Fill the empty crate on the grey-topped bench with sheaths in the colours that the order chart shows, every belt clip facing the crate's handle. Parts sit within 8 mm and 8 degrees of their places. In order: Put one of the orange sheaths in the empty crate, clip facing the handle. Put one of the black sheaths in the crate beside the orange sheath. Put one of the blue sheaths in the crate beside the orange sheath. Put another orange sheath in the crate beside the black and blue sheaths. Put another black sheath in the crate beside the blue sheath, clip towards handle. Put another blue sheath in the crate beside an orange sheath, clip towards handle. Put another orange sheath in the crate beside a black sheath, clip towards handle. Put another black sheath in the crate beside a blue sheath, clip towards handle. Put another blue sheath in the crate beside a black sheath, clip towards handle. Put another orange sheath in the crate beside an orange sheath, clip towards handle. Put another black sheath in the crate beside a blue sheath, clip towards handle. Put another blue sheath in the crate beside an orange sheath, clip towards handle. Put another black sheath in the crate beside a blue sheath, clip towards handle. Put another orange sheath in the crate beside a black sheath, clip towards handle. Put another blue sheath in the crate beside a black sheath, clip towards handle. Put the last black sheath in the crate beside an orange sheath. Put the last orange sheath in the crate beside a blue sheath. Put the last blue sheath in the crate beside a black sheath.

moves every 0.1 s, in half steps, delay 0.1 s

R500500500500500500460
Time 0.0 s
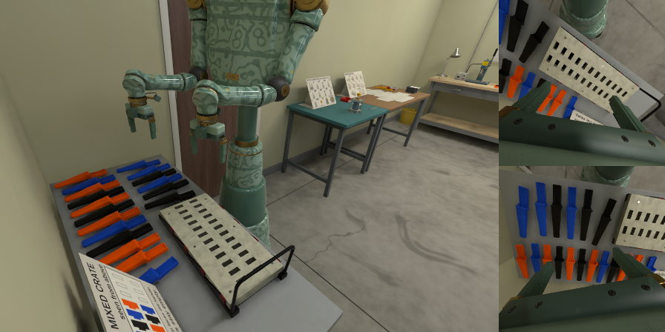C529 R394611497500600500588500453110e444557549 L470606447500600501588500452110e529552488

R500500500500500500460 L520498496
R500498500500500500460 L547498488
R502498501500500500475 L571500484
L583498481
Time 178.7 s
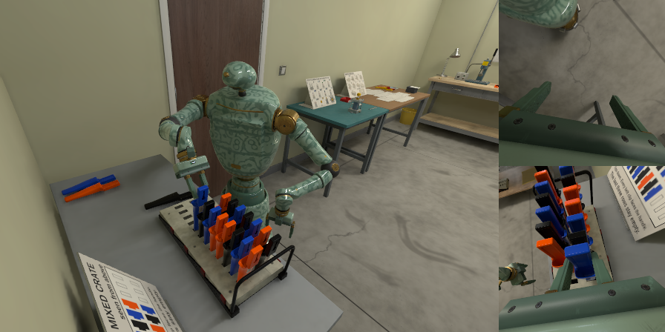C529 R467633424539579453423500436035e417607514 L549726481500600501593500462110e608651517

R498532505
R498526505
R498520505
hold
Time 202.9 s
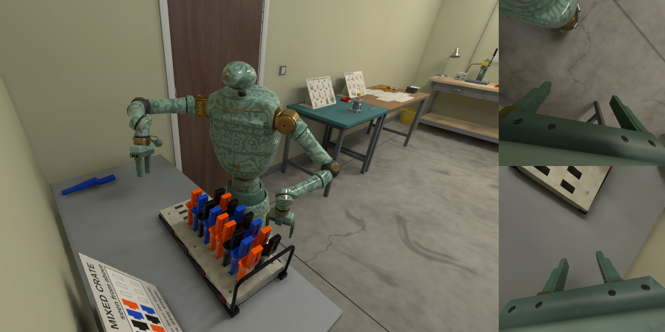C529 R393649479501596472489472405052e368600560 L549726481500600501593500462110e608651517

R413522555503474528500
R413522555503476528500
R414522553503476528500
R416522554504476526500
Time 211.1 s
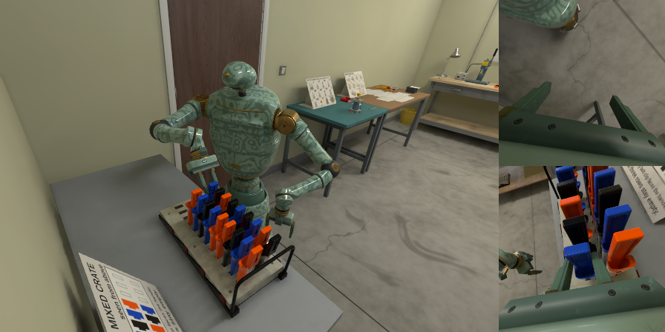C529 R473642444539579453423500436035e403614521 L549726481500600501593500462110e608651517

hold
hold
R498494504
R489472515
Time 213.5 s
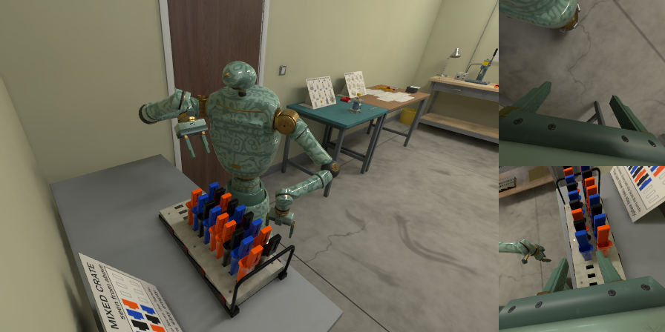C529 R461612459539579453423500436052e390598529 L549726481500600501593500462110e608651517

done
